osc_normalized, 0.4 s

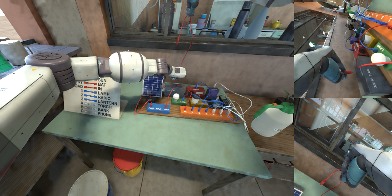R 944 -107 542, 30 -1 -95, 95 1 30, 0, tips 24 48 134, 28 64 136, 9 56 80. L 933 -105 186, 73 -3 -68, -15 97 -20, 0, tips 21 -46 153, 25 -68 154, 9 -56 78. Base. Camera 230 11 584, 75 10 -66, 14 -99 0

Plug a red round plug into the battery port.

[0.019, -0.017, -0.103, 0.000, 0.000, 0.000, 1.00, 0.000, 0.000, 0.000, 0.000, 0.000, 0.000, 0.000, 0.000, 0.000, 0.025, -0.015, -0.097, 0.013, 0.050, 0.001, 1.00, 0.000, 0.000, 0.000, 0.000, 0.000, 0.000, 0.000, 0.000, 0.000, 0.000, 0.000, 0.000]
